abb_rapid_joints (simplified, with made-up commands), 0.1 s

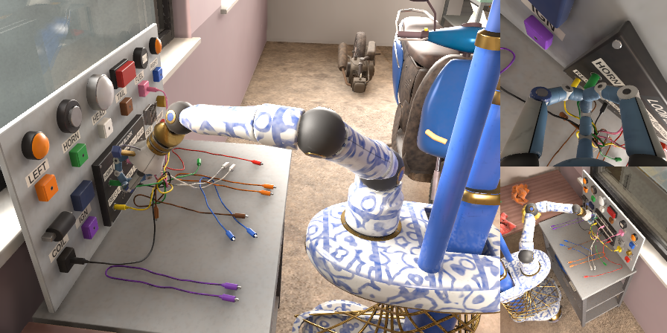R joints -60 53 -79 93 77 44 38, 693 108 144, 65 0 -76, 19 -97 16, 0, tips 0 -7 134, 8 2 131, -4 7 135. Torso joints 420. Base. Camera 263 973 742, 11 -85 -51, -99 -13 1
MoveAbsJ [-60.1,53.4,-78.7,93.0,77.0,44.4,37.9], v10, fine, tool0;
g_MoveTo 0.0;
Set_thumb [0.0,-6.9,134.0];
Set_index [7.6,2.3,130.8];
Set_middle [-3.6,6.6,134.6];
Set_torso [420.2];
Set_base [0.0,0.0,0.0];

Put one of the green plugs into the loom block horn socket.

MoveAbsJ [-60.4,53.1,-78.9,93.4,76.8,44.4,37.8], v20, fine, tool0;
g_MoveTo 7.1;
Set_thumb [0.0,7.1,123.0];
Set_index [-6.4,-3.7,119.8];
Set_middle [14.4,-8.4,116.6];
Set_base [-0.2,0.0,0.0];
